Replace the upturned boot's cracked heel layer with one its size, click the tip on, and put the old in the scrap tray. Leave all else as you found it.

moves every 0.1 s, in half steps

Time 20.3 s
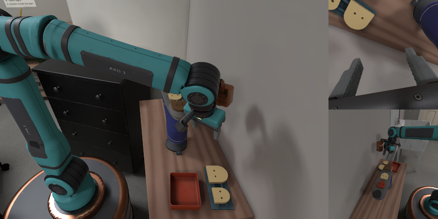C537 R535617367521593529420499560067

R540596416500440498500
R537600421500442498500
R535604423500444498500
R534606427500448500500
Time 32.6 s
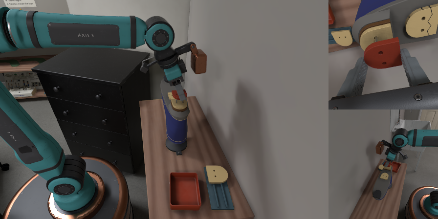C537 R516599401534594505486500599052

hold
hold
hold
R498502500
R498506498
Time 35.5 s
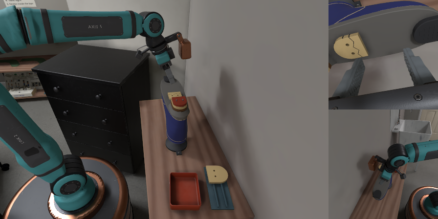C537 R507602438535593504486501599061

R477528614
R482524588
R489518557
R495510529
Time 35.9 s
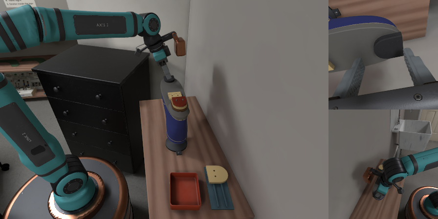C537 R505606455536593505486500599061

hold
hold
hold
R504510499
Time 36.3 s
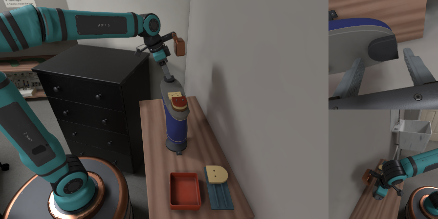C537 R505607456536593505486500599061

R510522500500502500500
R516532501
R516534501
R512524500
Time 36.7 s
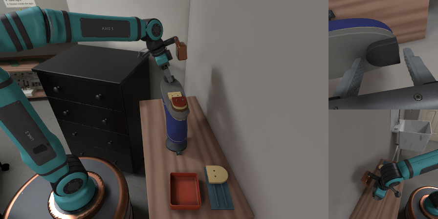C537 R507612457536593505486500599061

hold
hold
hold
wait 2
R498498500500500500460
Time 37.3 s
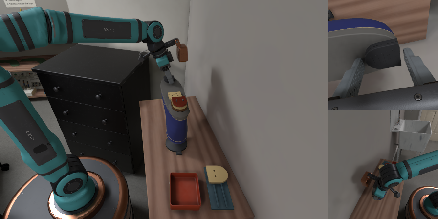C537 R508613457536593505486500599061

R498498500500500500460
R498498500500500500460
R498498498500500500490
R498498498500500500490
R498498498500500500490
R498488498
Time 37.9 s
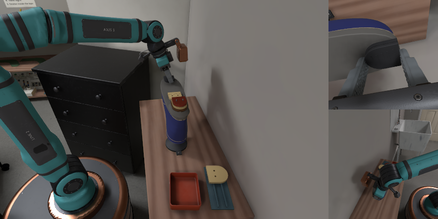C537 R508613457536593505486500599050

R498474498
R501458482
R504448454
R511446419
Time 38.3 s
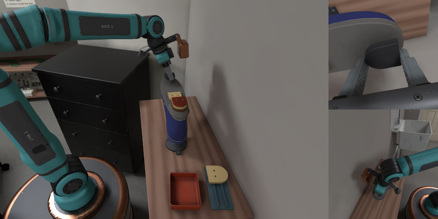C537 R508607453535593505486500599050

R517454387
R518464369
R520470359
R520474357
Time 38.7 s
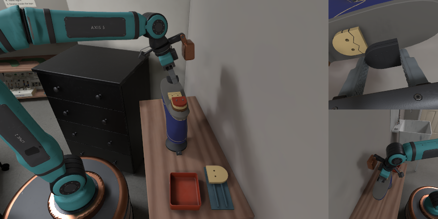C537 R511601431535593506486499599050

R520478357
R520482359
R518486367
R515492387
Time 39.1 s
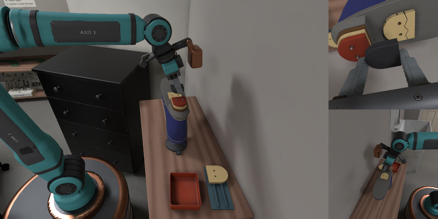C537 R515599409535593506486499599050

R511504419
R505508452
R502508478
hold
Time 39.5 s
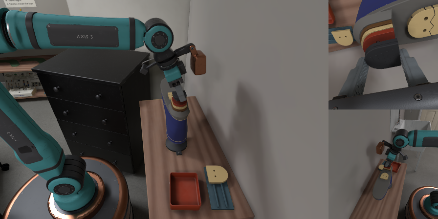C537 R516600400536593505486500599050

hold
hold
R498502500
R498506500
R498512500
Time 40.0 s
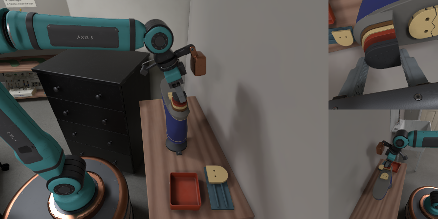C537 R516601400536593505486500599050

R498518500
R498522500
R498524500
R498524500
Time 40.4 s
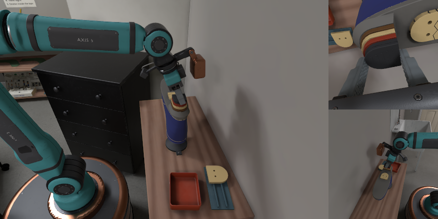C537 R516603400536593505486500599050

R498532500
R498534500
hold
hold
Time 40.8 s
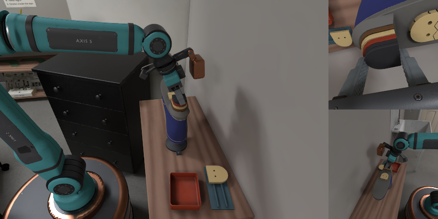C537 R516603400538593506486500599050

hold
R500522500
R500514500
R500504500
R498498500
R498496500
hold
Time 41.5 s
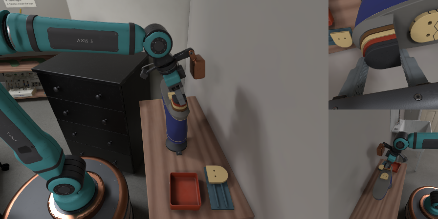C537 R516603400536593505486500599050

hold
R498496500500500502518
hold
hold
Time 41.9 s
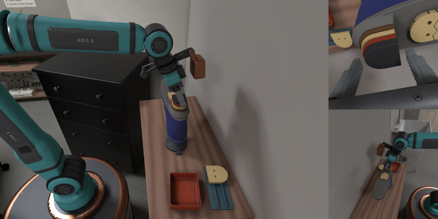C537 R516603400536593505486499599068

hold
R498494500
R496482499
R492466501
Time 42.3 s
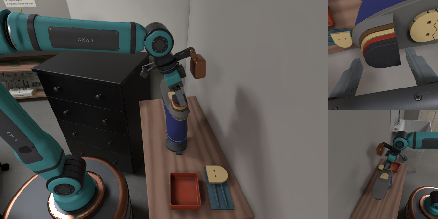C537 R516603400535593505486500599068

R482446507
R472432519
R462432540500500502500
R455442557
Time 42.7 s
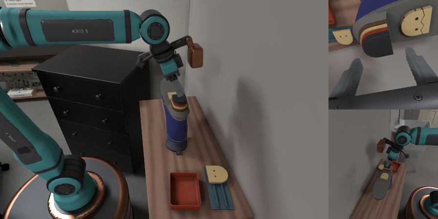C537 R512593403535593505486500599068

R455468565
R462490564500500502500
R477520557
R491546549
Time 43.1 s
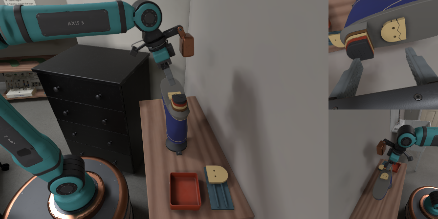C537 R506590414534594504486500599068

R508570536
R515582527
R519576516
R517558509
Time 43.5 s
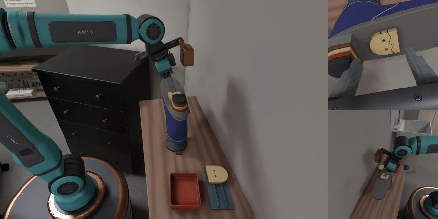C537 R508603419534594504486500599068

R509532504
hold
hold
hold
